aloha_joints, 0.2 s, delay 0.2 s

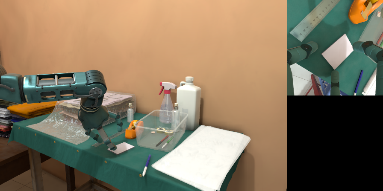R joints 36 5 87 35 -97 27, 448 -152 46, 54 -10 -84, 24 -93 27, 75, tips 0 -46 152, 40 23 153, -40 23 153. Torso joints 739. Camera -76 -643 351, 81 54 -21, 55 -83 0
[0.636, 0.083, 1.517, 0.609, -1.699, 0.478, 0.51, 0.000, -0.046, 0.152, 0.040, 0.023, 0.153, -0.040, 0.023, 0.153, 0.739]

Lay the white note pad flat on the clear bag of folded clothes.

[0.641, 0.207, 1.314, 0.608, -1.636, 0.390, 0.51, 0.000, -0.046, 0.152, 0.040, 0.023, 0.153, -0.040, 0.023, 0.153, 0.738]
